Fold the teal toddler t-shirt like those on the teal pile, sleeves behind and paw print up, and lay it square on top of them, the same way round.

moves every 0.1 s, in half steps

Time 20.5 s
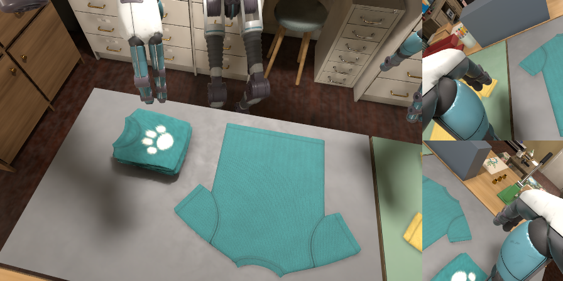C560 R472594346501600499512499401119t521486652i530630654m506630655e377594416 L604611345500600500488500599119t522514652i530370654m506370654e688605429

hold
B500502496
B499508485
B499516471
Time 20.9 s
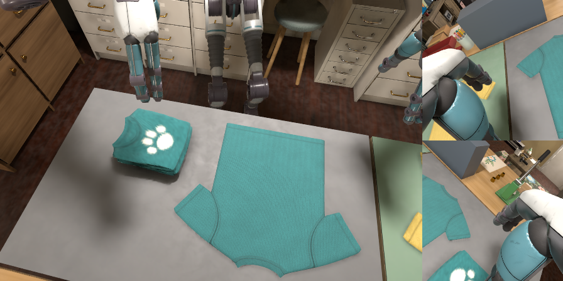C560 R471594347501600500510499401119t521486652i530630654m506630655e377594418 L602611344500600500490500599119t522514652i530370654m506370654e688605426

B498524457
B498529448
B498532443
B499532442
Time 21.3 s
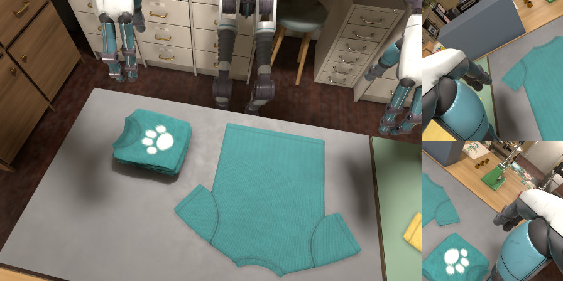C560 R458594361500600499494499400119t521486652i530630654m506630655e377594443 L587611337500600500506500600119t522514652i530370654m506370654e686605406

B499530445
B499526452
B499520464
B499512478
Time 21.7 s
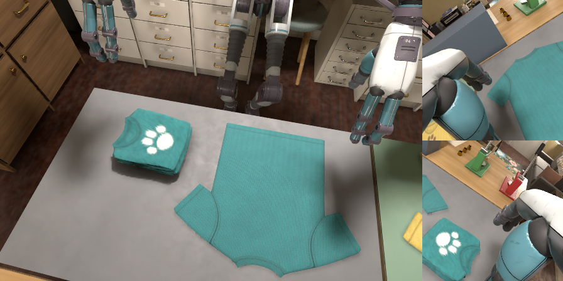C560 R450594372500600499481499402119t521486652i530630654m506630655e380594467 L575611332500600500519500598119t522514652i530370654m506370654e681605386

hold
hold
hold
hold
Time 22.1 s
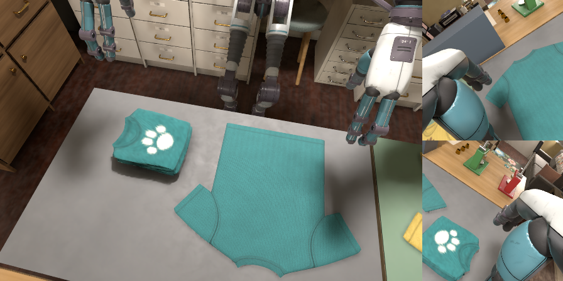C560 R449594373500600499481499402119t521486652i530630654m506630655e381594469 L574611332500600500519500598119t522514652i530370654m506370654e681605385

hold
R508502490t500501500i500499500m500499500 L493504504t500499500i500501500m500501500
R511508479t500504501i500496501m500496500 L483506506t500496501i500504501m500504500
R513512470t500507501i500493501m500493500 L475510508500502500500t500493501i500507501m500508500
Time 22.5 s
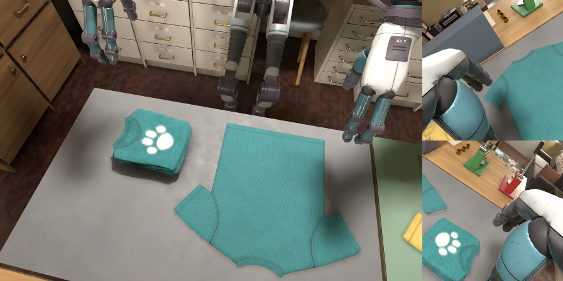C560 R451595370500600499481499402118t521489652i530627654m506628654e381595467 L572612333500600499519501598118t522511652i530373654m506372654e680605384

R515512468t500509501i500491501m500490500 L471512509t500491501i500509501m500510500
R519512467t500510500i500490500m500489500 L470512511t500490500i500510500m500511500
R520514464t500510500i500490500m500489500 L470512511500502500500t500490500i500510500m500511500
R522518462t500511500i500490500m500489500 L466514512t499489500i500510500m500511500
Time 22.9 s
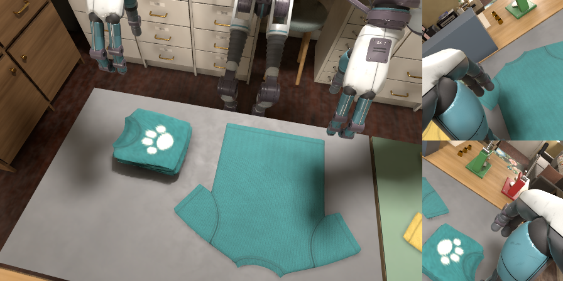C560 R455598363500600500481500402092t522502653i530613655m506614654e383595459 L566614335500600500521500598092t522498653i530387655m506386654e676606380

R521520458t500511500i500490500m500489500 L464516513500502500500t499489500i500510500m500511500
R522522456t500511500i500489500m500489500 L462518513500502500500t500489500i500511500m500511500
R524522455t500511500i500490500m500489500 L462520513t500489500i500510500m500511500e473500482
R526526453t500511500i500490500m500489500 L461522516500502500500t500490500i500510500m500511500
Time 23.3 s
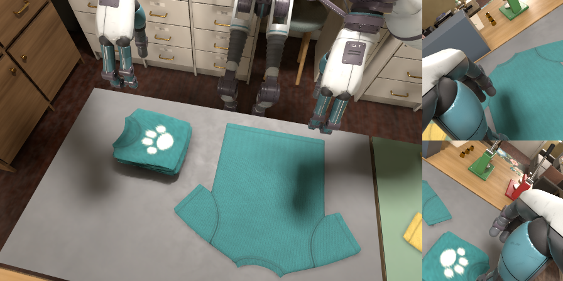C560 R460602353501600500481500402065t522515653i530600655m506600655e386597450 L558618338500600500522500598065t521485653i530400655m506400655e670608376

R525528451500502500500t500510500i500489500m500489500 L459522516t500490500i500511500m500511500
R527534450t500509500i500495500m500495500 L457526517500502500500t500491500i500505500m500505500
R527536448t500502500i500495500m500495500e519506460 L456528515t500493500i500505500m500505500
R527540450t500502500i500496500m500497500 L456530515500504500500t500498500i500504500
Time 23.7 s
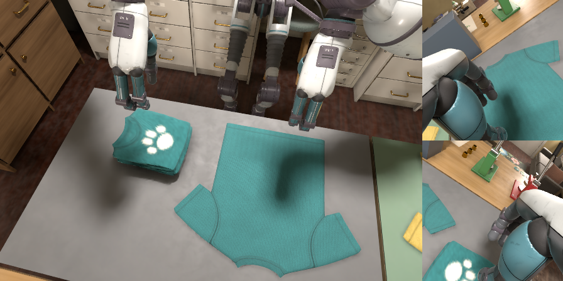C560 R465609342501600501480501402048t522524653i530592655m506592655e390598441 L548624341501600499523500597046t521475653i530408655m506409654e663610372

R527542450t500503500m500497500 L457532517t500502500i500502500m499500500
R527546448t500506499i500495499 L457534517500502502500t501495499i500505499m500502499
R527550448498500500500t499500500i500500499 L455536517500502502500t500499500i500501500m500501500
R527554448t500501500i500499500m500499500 L457538517t500498500i500502500e470514485
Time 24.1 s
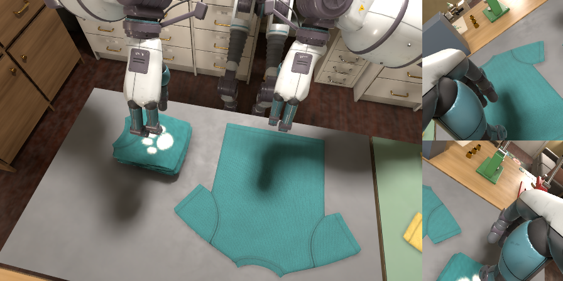C560 R471619331501600500480500402042t521527653i530588654m506590654e395602432 L539631345500600500525500597042t522473653i530412655m506411654e656614368

R527556450t500499500i500502500 L457540517500502500500i500499500
R527558450 L457540517500504500500i500499500
R525560451i500501500 L457542517
R526562453m500501500 L459542516
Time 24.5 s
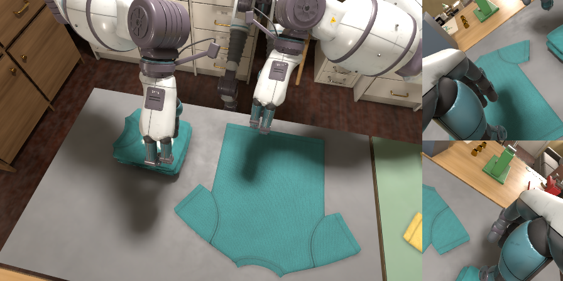C560 R476630322501600501480501402042t521527653i530589654m506589654e400607425 L531639348500600500527500596043t521474653i530411655m506411654e649618365

R526560453498502500500 L460542514500502500500
R525560457 L462540513
R523558458 L464540515e473518492
R519554460 L466538514500502502500
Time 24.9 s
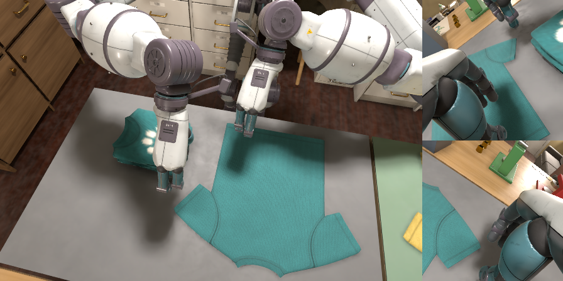C560 R482644311500600500479501402043t521526653i530589654m506590654e406613418 L522648351500600500528500596043t521474653i530411655m506411654e641622363

R520554464 L468538512
R519550467 L472536511500502500500
R517548469 L474532510
R514542472 L475528508
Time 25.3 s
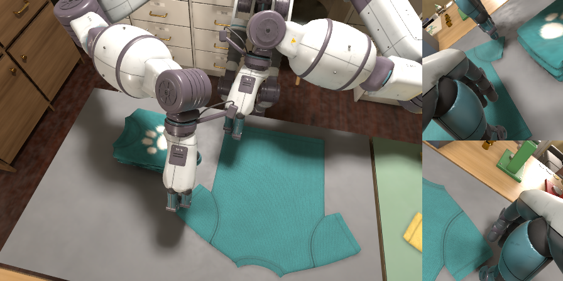C560 R485654305501600500479500402043t521526653i530589654m506590654e411618413 L517655353501600500529500596043t521474653i530411655m506411654e636627362

R513534476 L479524507
R509520486 L489514505
L497504503500502500500
hold
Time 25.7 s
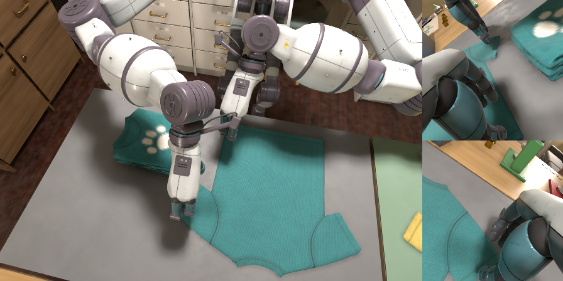C560 R487658301501600500479500402043t521526653i530589654m506590654e413620411 L514658354501600500530500596043t521474653i530411655m506411654e633629362

R499498502500500502500
R500500500
R500500498500500500500
R500502500 L500502500
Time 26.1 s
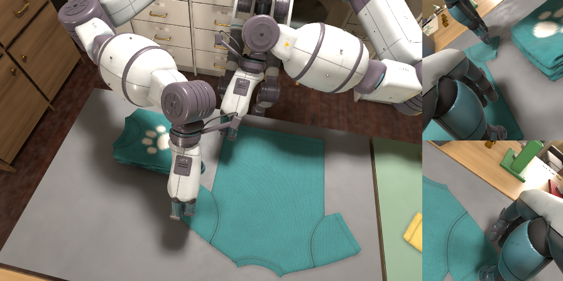C560 R487658301500600500479500402043t521526653i530589654m506590654e413620411 L514658354500600500530500596043t521474653i530411655m506411654e633629362

R500510500 L498508500
R503518497502500500500 L498516500
R503522495 L498522500502500501500
R503520495502500500500 L500522498
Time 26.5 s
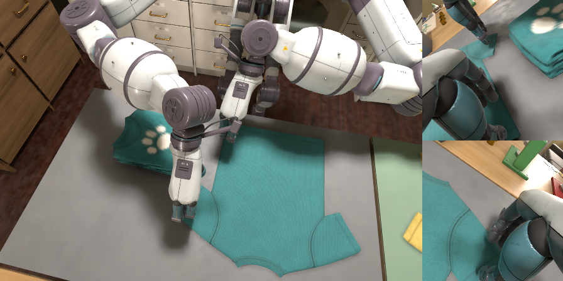C560 R487662301500600501479501402043t521526653i530589654m506590654e414621411 L513662354500600501530499596043t521474653i530411655m506411654e633631362

R503522497502500500500 L500520498502500501500
R503520497 L500518500502500500500
R502516500 L500516500
R500510500 L498510500
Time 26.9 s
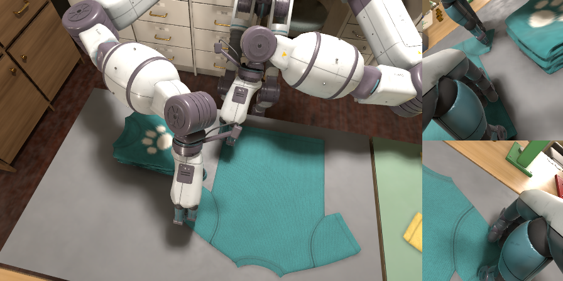C560 R488666301501600502479502402043t521526653i530589654m506590654e415623410 L513665354500600502530498595043t521474653i530411655m506411654e634633363

R500508500 L500506500
R500506500 L500506500
R500506500 L500508500
R500506500 L500506500
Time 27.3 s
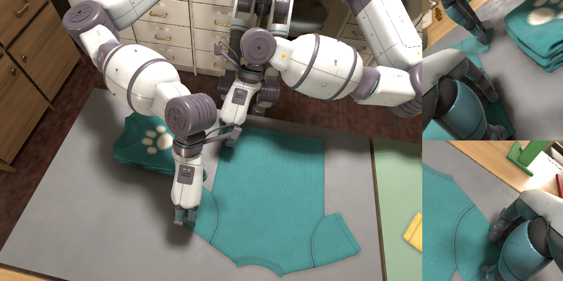C560 R488667301500600502479502402043t521526653i530589654m506590654e415623411 L513667354500600502530498595043t521474653i530411655m506411654e634634363

R500508500 L500506500
R500508500 L500506500
R500506500 L500506500
R500506500 L500506500
